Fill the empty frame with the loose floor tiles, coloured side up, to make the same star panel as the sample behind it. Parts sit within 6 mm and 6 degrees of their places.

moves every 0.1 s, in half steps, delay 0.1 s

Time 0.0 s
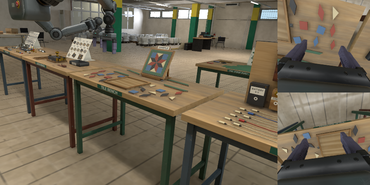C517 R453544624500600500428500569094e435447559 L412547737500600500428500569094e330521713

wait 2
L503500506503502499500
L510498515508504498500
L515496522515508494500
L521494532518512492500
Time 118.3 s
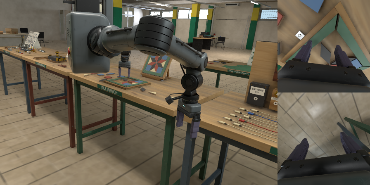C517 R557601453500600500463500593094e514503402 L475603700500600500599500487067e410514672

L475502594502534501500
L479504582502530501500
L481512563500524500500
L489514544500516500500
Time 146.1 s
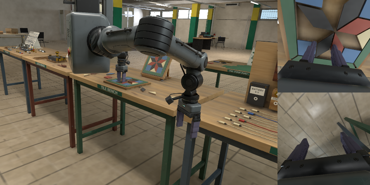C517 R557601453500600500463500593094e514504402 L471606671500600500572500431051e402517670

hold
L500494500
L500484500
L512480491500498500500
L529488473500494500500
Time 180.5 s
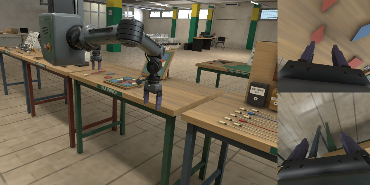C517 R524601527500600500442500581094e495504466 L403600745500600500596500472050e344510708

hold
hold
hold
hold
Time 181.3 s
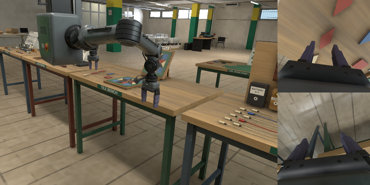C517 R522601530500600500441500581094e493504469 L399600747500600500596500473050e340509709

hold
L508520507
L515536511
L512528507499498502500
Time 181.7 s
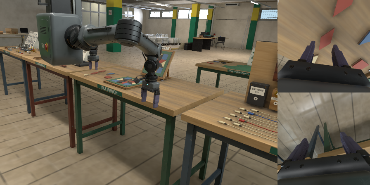C517 R522601530500600500441500581094e493504469 L399602748501600500596499473050e341510710

hold
L499500502
hold
L500502500
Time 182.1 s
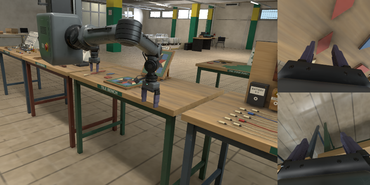C517 R522601530500600500441500581094e493504469 L401606749500600500597500474050e344511710

L500508500
L500516500
L500518500
L500516500
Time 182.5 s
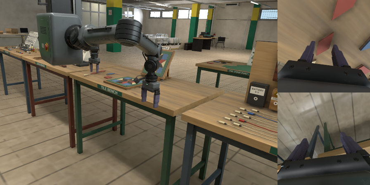C517 R522601530500600500441500581094e493504469 L401607749500600500597500474050e345511711

hold
L500502500501502498500
hold
L500500500500500500500
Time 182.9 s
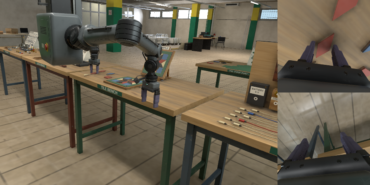C517 R522601530500600500441500581094e493504469 L401609749500600500596500473050e345512711

L502500501500500500460
L500500500500500500460
L500500500500500500460
hold
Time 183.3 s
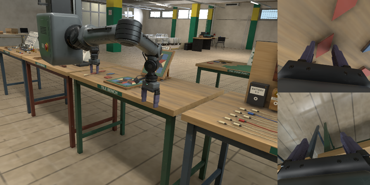C517 R522601530500600500441500581094e493504469 L401609749500600500596500473050e345512711

L500500500500500500460
L500500500500500500490
L500496500500500500490
L500478500500500500490
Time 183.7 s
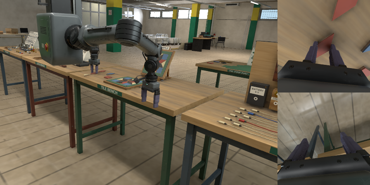C517 R522601530500600500441500581094e493504469 L401609749500600500596500473036e345512711

L504458497500502500500
L520458481500510500500
L538470462499520502500
L562484439499532502500
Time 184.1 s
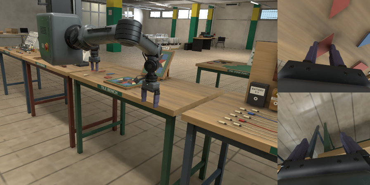C517 R522601530500600500441500581094e493504469 L403603747501600500595500470036e343510710

L579496425500540500500e545482505
L585500419500544500500
L585498419500544500500
L583500418498544499500
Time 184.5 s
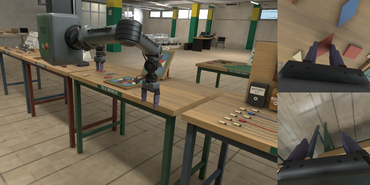C517 R522601530500600500441500581094e493504469 L419601732500600500583500444036e353507711

L583500418498544499500
L583500418500544500500
L585500419500544500500e584490490
L585500419498544499500e588486483
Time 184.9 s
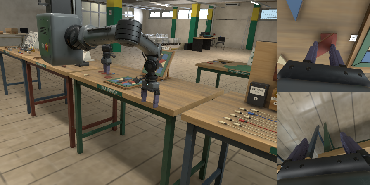C517 R522601530500600500441500581094e493504469 L437601714500600500560500420036e369506711

L585500419498544499500
L582500420500544500500
L582500420500542500500
L574502429500538500500
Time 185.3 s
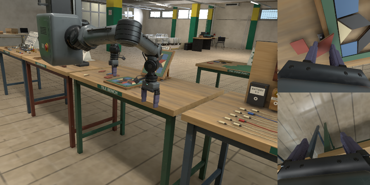C517 R522601530500600500441500581094e493504469 L456601696500600500529500404036e389503706

L564502440499532497500
L545508457499524497500
L527514472500516500500
L512510486
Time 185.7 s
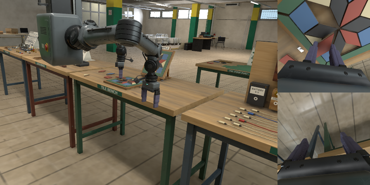C517 R522601530500600500441500581094e493504469 L470602683500600500505500400036e403504699

L505502496500502500500
hold
hold
L499502502
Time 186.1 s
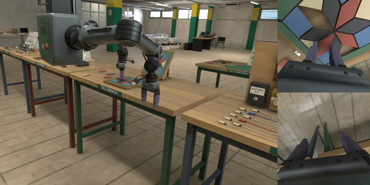C517 R522601530500600500441500581094e493504469 L471603681500600500502500400036e406505698

L499506502
L497510501
L498512499
L500510500
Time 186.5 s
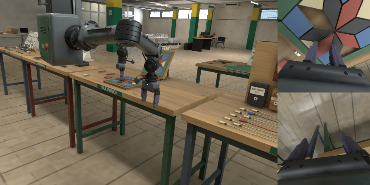C517 R522601530500600500441500581094e493504469 L471604681500600500502500400036e406505698

L500506500
L500504500
hold
hold
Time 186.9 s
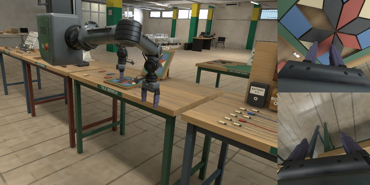C517 R522601530500600500441500581094e493504469 L471606681500600500502500400036e406506698

hold
L500500500500500500515
hold
hold
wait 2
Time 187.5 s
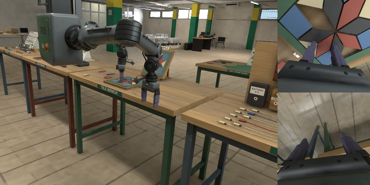C517 R522601530500600500441500581094e493504469 L471606681500600500502500400051e406507698

hold
L500494500
L500484500
L493480512500498500500
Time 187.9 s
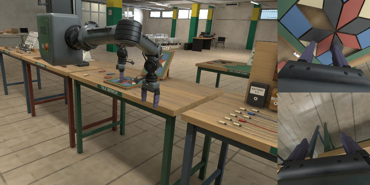C517 R522601530500600500441500581094e493504469 L471605681500600500502500400051e406506698

L480488535500496500500e473486515
L463494562500492500500e457488524
L450498584500488500500
L442502596500486500500
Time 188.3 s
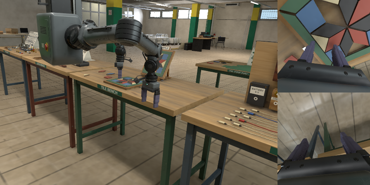C517 R522601530500600500441500581094e493504469 L465602691500600500506500400051e400504701

L440500599500486500500
L442500598500486500500
L441500600500486500500
L442500598500488500500
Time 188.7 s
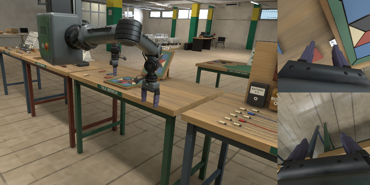C517 R522601530500600500441500581094e493504469 L452603712500600499517499401051e386504707

L441500597502488501500e460498510
L440500599502486501500e464496507
L442500598500486500500
L441500600500486500500
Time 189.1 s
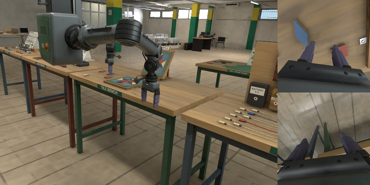C517 R522601530500600500441500581094e493504469 L439603734500600500527500404051e376504710

L441500597500486500500
L441500597502486501500
L442500598502486501500
L446502591500488500500
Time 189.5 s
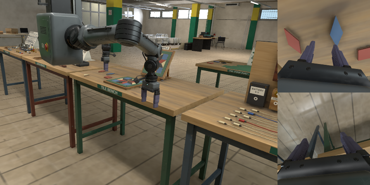C517 R522601530500600500441500581094e493504469 L426603756500600500537500407051e373507711

L452506581500488500500
L462510564502490501500
L474514545502494501500
L485512526
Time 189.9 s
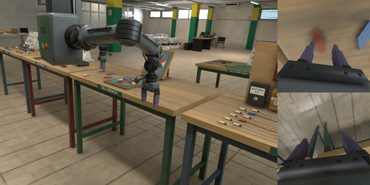C517 R522601530500600500441500581094e493504469 L416604772500600499544499410051e379512710

L494506510
hold
hold
hold
hold
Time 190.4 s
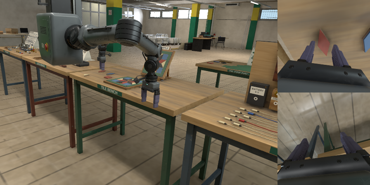C517 R522601530500600500441500581094e493504469 L415605774500600500545500411051e383515709

L502508501
L502518501
L503520499
L500516500
L500508500501502498500
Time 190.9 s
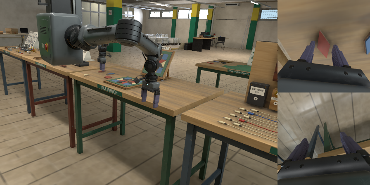C517 R522601530500600500441500581094e493504469 L415608774500600500545500411051e384517709

hold
hold
hold
hold
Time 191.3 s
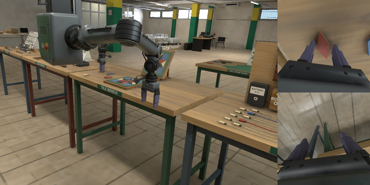C517 R522601530500600500441500581094e493504469 L415609774500600500544500410051e383517709

hold
L500500500500500500460
L500500500500500500460
L500500500500500500460
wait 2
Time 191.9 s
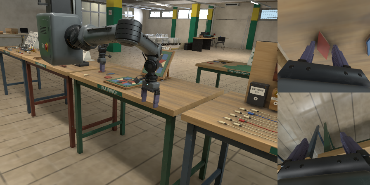C517 R522601530500600500441500581094e493504469 L415609774500600500544500410043e383517709

L500500500500500500463
hold
hold
L500488500
L500466500
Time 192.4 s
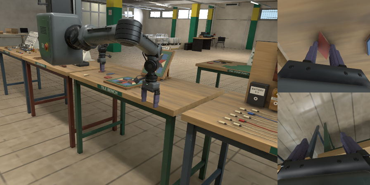C517 R522601530500600500441500581094e493504469 L415609774500600500544500410036e383517709

L510456490500498500500
L527464469499496502500
L548478444499494502500
L565492422500490500500
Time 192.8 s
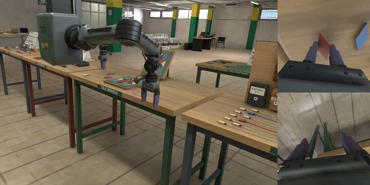C517 R522601530500600500441500581094e493504469 L419601770500600500546500411036e380511710

L573498410500490500500
L577500408498490499500
L579498409498490499500
L577500408500490500500
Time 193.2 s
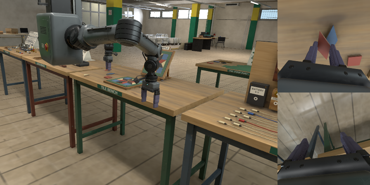C517 R522601530500600500441500581094e493504469 L435601750500600500553500415036e378508710

L577500408500490500500
L577500408498488499500
L577500408498488499500
L577500408500490500500e555496480
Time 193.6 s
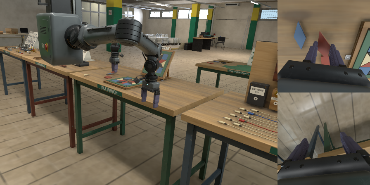C517 R522601530500600500441500581094e493504469 L452601730500600500560500420036e385509708

L577500408500490500500e563490474
L576500410500490500500e569494468
L576500410500490500500e568500465
L577500408498490499500
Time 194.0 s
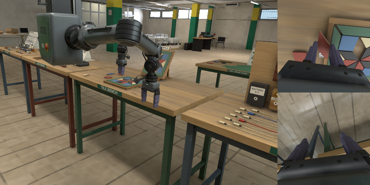C517 R522601530500600500441500581094e493504469 L469601710500600501566500425036e398508703

L571502414498490499500e566500457
L563504425500492500500e559494455
L548504442501494498500e547498462
L534510460500496500500
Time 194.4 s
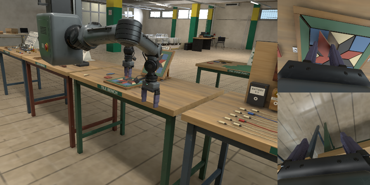C517 R522601530500600500441500581094e493504469 L484601692500600500571500429036e413508693

L519512479500498500500
L507506492
hold
hold
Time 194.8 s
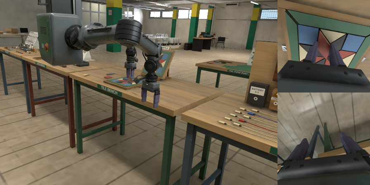C517 R522601530500600500441500581094e493504469 L488603688501600500572500431036e418509689

hold
L502504501500498500500
L502506501
L500510500
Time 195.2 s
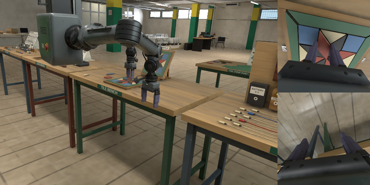C517 R522601530500600500441500581094e493504469 L488604688501600500573500431036e418509689

L500510500
L500510500
L500508500
hold
